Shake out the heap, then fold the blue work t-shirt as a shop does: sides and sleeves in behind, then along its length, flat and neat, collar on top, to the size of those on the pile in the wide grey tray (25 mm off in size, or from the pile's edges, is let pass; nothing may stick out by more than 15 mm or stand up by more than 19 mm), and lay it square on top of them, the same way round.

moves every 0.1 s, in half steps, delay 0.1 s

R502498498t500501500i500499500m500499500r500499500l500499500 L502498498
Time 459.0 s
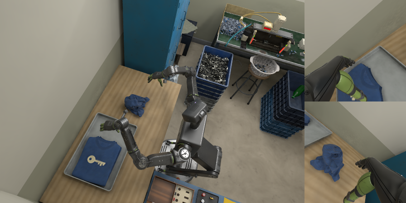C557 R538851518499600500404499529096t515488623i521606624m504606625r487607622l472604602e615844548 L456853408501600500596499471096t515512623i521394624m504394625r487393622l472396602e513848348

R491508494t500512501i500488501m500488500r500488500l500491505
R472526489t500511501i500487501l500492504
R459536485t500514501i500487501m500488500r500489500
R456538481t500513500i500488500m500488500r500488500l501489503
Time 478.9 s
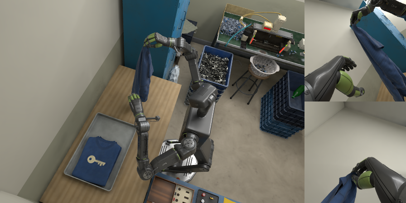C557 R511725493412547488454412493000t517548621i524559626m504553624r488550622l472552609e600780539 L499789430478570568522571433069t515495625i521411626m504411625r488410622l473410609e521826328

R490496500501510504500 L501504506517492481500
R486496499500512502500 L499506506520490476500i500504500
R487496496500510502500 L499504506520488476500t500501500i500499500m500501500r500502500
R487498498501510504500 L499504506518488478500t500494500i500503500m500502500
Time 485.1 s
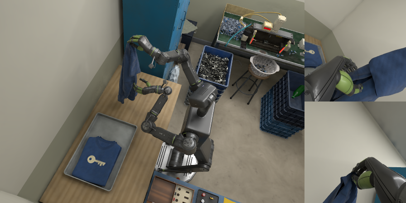C557 R486724495415534540469406514000t517549620i524559626m504553624r488550622l472552609e580770522 L501800479425500566566500575048t515485625i521422625m504422625r488421622l473419609e525837408

hold
hold
L503498495
hold
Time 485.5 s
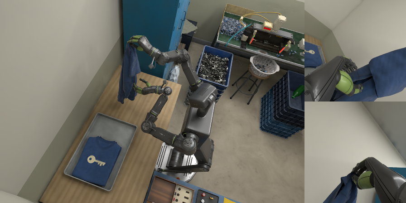C557 R486724495415534540469406514000t517549620i524559626m504553624r488550622l472552609e580770522 L501800478425500567567500575048t515485625i521422625m504422625r488421622l473419609e525837408

hold
L501496496
hold
hold
hold
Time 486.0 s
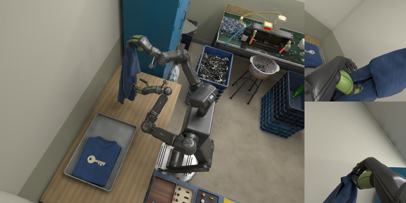C557 R486724495415534540469406514000t517549620i524559626m504553624r488550622l472552609e580770522 L501800478425500567567500575048t515485625i521422625m504422625r488421622l473419609e525837408

hold
hold
hold
hold
L488498500e493490493
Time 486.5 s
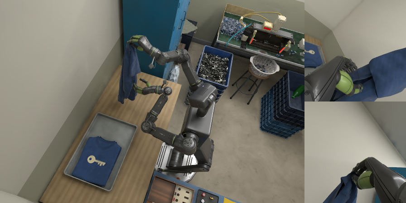C557 R486724495415534540469406514000t517549620i524559626m504553624r488550622l472552609e580770522 L501800478425500567567500575048t515485625i521422625m504422625r488421622l473419609e525837408

L474498505e483476487
L469498506e481470483
L469498506500502498500e483470485
L470496505e485470486
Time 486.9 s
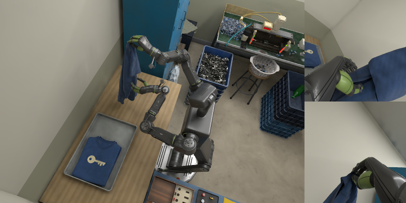C557 R486724495415534540469406514000t517549620i524559626m504553624r488550622l472552609e580770522 L495800480426500567567500574048t515485625i521422625m504422625r488421622l473419609e521831405

L472498505e488472488
L470498505e487470486
L472498505e490472490
L482498501e495486495
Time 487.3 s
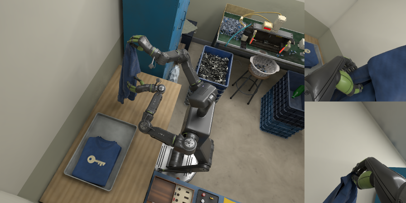C557 R486724495415534540469406514000t517549620i524559626m504553624r488550622l472552609e580770522 L488800482426500567567500574048t515485625i521422625m504422625r488421622l473419609e519825402

Le497494496
hold
hold
hold
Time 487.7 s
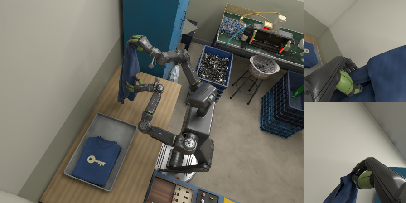C557 R486724495415534540469406514000t517549620i524559626m504553624r488550622l472552609e580770522 L487800482426501567567500574048t515485625i521422625m504422625r488421622l473419609e519824402

hold
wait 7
L502496498t500494500i500505500m500505500r500505500l500506500
Le497490496
L500496498i500505500m500505500r500505500l500506500
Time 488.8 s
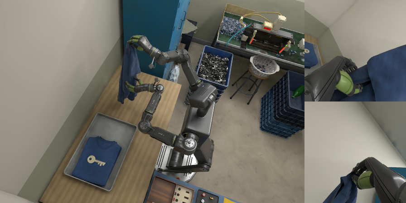C557 R486724495415534540469406514000t517549620i524559626m504553624r488550622l472552609e580770522 L487800482426501567567500574043t515482625i521424625m504424625r488423622l473423609e518823402

Lt500495500i500505500m500505500r500505500l500506500e498486498
L502498498502500502500t500496500i500505500m500505500r500505500l500505500e498484498
L500498498t500496500i500505500m500505500r500505500l500505500e498484498
Lt500495500i500505500m500505500r500505500l500505500e497486496
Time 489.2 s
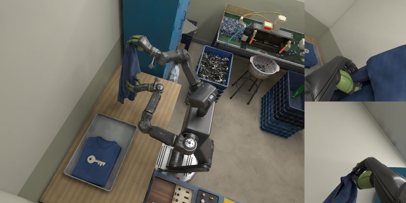C557 R486724495415534540469406514000t517549620i524559626m504553624r488550622l472552609e580770522 L487800482426499567567500574031t515476625i521430625m504430625r488430622l473430609e518820401

Lt500495500i500505500m500505500r500505500
L499496496t500495500i500505500m500505500r500505500l500504500e497482496
L500498498t500495500i500505500m500505500r500505500l500504500e497478496
Lt500495500i500505500m500505500r500505500l500504500e500484500
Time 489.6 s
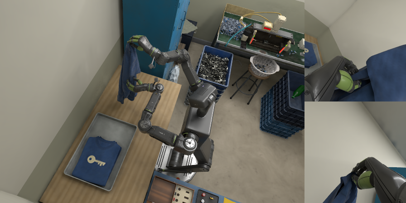C557 R486724495415534540469406514000t517549620i524559626m504553624r488550622l472552609e580771522 L486800483426499567567500574019t515471625i521436626m504437625r488436622l473435609e517816400

L500498498t500495500i500506500m500505500r500505500l500504500
Lt499495500i500506500m500505500r500505500l500504500
Lt499495500i500506500m500505500r500505500l500504500
Lt500495500i500506500m500505500r500505500l500504500
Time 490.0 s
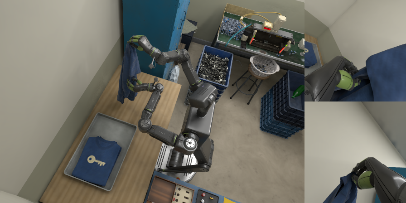C557 R486724495415534540469406514000t517549620i524559626m504553624r488550622l472552609e580770522 L486800483426500567567500574007t515465625i521443626m504443625r488442622l473440609e517816400

Lt500494500i500506500m500505500r500505500l500504500
Lt500494500i500507499m500505500r500505500l500504500
Lt500492499i500507498m500506499r500505500l500504500
Lt500492499m500506499r500506500l500504500
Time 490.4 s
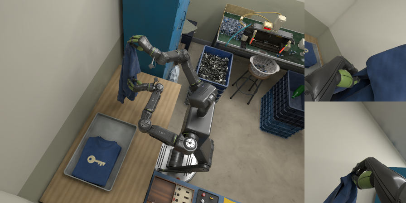C557 R486724495415534540469406514000t517549620i524559626m504553624r488550622l472552609e580770522 L486800483426500567567500574000t515462626i521447626m504448626r488448622l472445609e517816400

Lt501484495i499509497m500504498l500506500
Lt503471487i498515493m501507496
Lt505460479i497522489m501509494
Lt505462480
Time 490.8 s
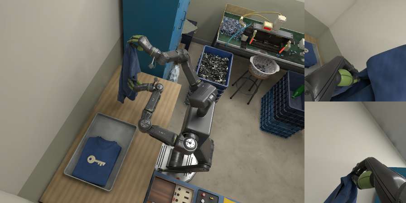C557 R486724495415534540469406514000t517549621i524559626m504553624r488550622l472552609e580770522 L486800483426500567567500574000t515460625i521449626m504450625r488453622l472451609e517816400

Li497522490
Lt505464481
hold
hold
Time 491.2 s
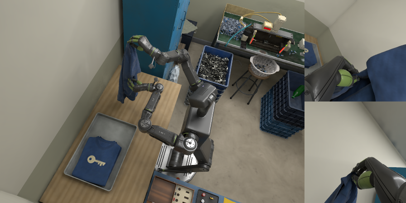C557 R486724495415534540469406514000t517549621i524559626m504553624r488550622l472552609e580770522 L486800483426500567567500574000t515459625i522450626m503450625r488453622l472452609e517816400

hold
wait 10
R504498497 L503496493498500500500
R510500508500498498500 L501488484489500504500
R513502518500496498500 L497478472481502509500
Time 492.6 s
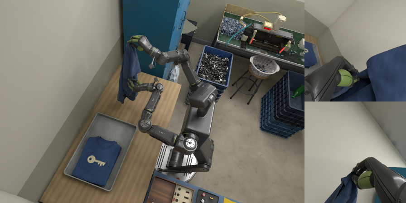C557 R486725495415534540469406514000t517549620i524559626m504553624r488550622l472552609e581771523 L486800482426501567567501574000t515459625i522450626m503450625r488453622l472452609e517815399

R516502523500496498500 L496474468476504512500e483492460
R518502523500496498500 L496476466474504511500e485502460
R518502523500494498500 L496476468475504510500e488504466
R516506523499494496500 L496476468475504510500e487498460
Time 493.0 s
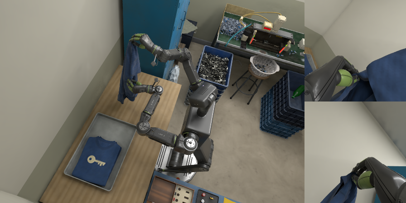C557 R489726501414536537467407514000t517549620i524559626m504553624r488550622l472552609e585774528 L485795476428507569568520570000t514459625i522450626m503450625r488453622l472452609e514814391

R518502523500496498500 L496468468476504512500e489480459
R516506522500496498500 L497470470476504512500e491470459
R514510520499494496500 L497474472475504510500
R516504520 L497470472475506510500
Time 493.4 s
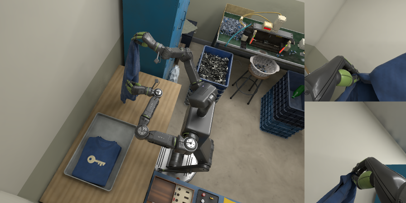C557 R492728507414538533464407513000t517549620i524559626m504553624r488550622l472552609e589776532 L484790470429514569568539562000t514458625i522450626m503450625r488453622l472452609e512809382

R518506521500496498500 L499470470474506511500
R518506519500494498500 L499470470474504513500
R515510518498494498500 L499468474476504512500
R515512516500496498500 L498468476475504510500e503464461
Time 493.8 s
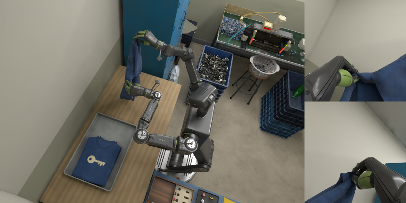C557 R495730512413539530462408512000t517549620i524559626m504553624r488550622l472552609e594780536 L483784464430522568566555551000t514458625i522450626m503449625r488453622l472452609e511803373

R515514516499496496500 L498464476475504510500
R515512514500494498500 L500464476474504511500t506465482
R515512514500494498500 L500464476474504513500
R515514516500496498500 L500464478476504512500
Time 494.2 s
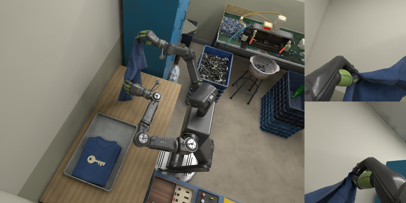C557 R498733516413541526460409511000t517549621i524559626m504553624r488550622l472552609e598783540 L483777460430529565563569536000t513458625i522450626m503449625r488453622l472452609e513795364

R512516512499496496500 L500464480475504510500
R512516510499496496500 L501460484475504510500e513466469
R512516508500494498500 L501460484475506510500e515464471
R513518506500494498500 L503460483475504510500
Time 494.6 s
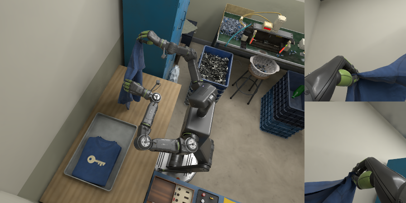C557 R500737519413543523458410510000t517549620i524559626m504553624r488550622l472552609e602787543 L482770457429535561557579520000t513457625i522450626m503449625r488453622l472452609e515788358

R514518508498496498500 L503460483476504512500
R511518506500496498500 L503460485474504513500
R509518504500494498500 L504458487474504511500
R508520501499494496500 L504458489475504510500
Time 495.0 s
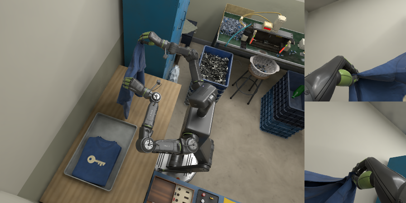C557 R502742521413545520456411509000t517549620i524559626m504553624r488550622l472552609e606790545 L482762454428541556551586502000t513457624i522450626m503449625r488453622l472452609e519782353

R510520500499496496500 L505458493476506512500e520468486
R510520500500496498500 L505458493476506512500
R510520500500494498500 L506458491475504510500
R508518499500494498500 L504460491477504510500
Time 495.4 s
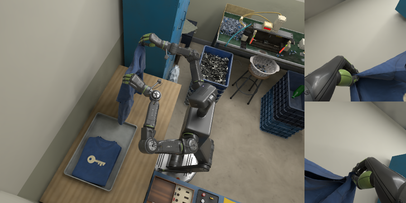C557 R504747522413546516454411508000t517549620i524559626m504553624r488550622l472552609e609793546 L483753453426545550543589484000t513457624i522450626m503449625r488453622l472452609e523776350

R506510499 L503474493485502507500
hold
hold
hold
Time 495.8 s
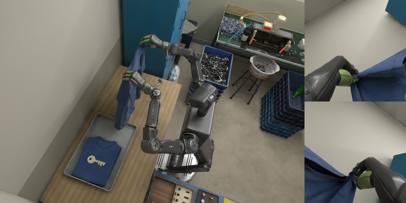C557 R505749522413547514453412507000t517549620i524559626m504553624r488550622l472552609e610794547 L483749452425547547540588475000t513457624i522450626m503449625r488453622l472452609e524774350

hold
hold
R503496495
hold
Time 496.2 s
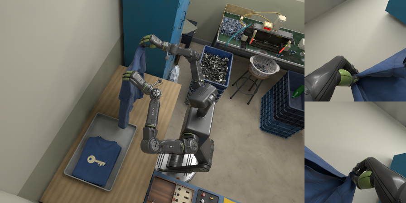C557 R505749522413547514453412507000t517549620i524559626m504553624r488550622l472552609e610794547 L483750452425547547540588475000t513457624i522450626m503449625r488453622l472452609e524774350

R503496493
hold
hold
hold
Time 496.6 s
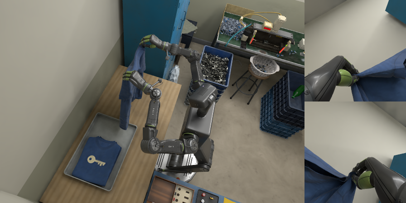C557 R505749522413547514453412507000t517549620i524559626m504553624r488550622l472552609e610794547 L483749452425547547540588475000t513457624i522450626m503449625r488453622l472452609e524774350

hold
hold
hold
hold
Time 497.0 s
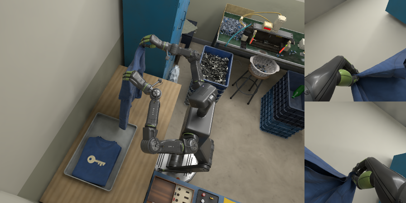C557 R505749522413547514453412507000t517549620i524559626m504553624r488550622l472552609e610794547 L483750452425547547540588475000t513457624i522450626m503449625r488453622l472452609e524774350

hold
hold
hold
hold
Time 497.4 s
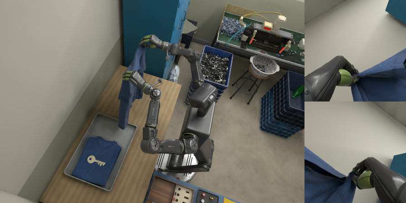C557 R505749522413547514453412507000t517549620i524559626m504553624r488550622l472552609e610794547 L483750452425547547540588475000t513457624i522450626m503449625r488453622l472452609e524774350

hold
hold
hold
hold
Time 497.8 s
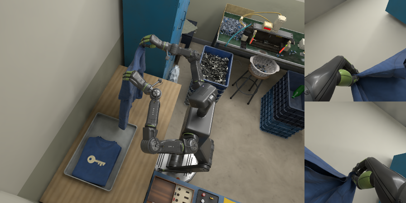C557 R505749522413547514453412507000t517549620i524559626m504553624r488550622l472552609e610794547 L483750452425547547540588475000t513457624i522450626m503449625r488453622l472452609e524774350

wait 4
R502520498489496504500 L499484504500496500500
R500542498477492510500 L494468511498492498500
R498554500474492513500 L493462516497492496500
R500552498474492511500 L493462516497492496500
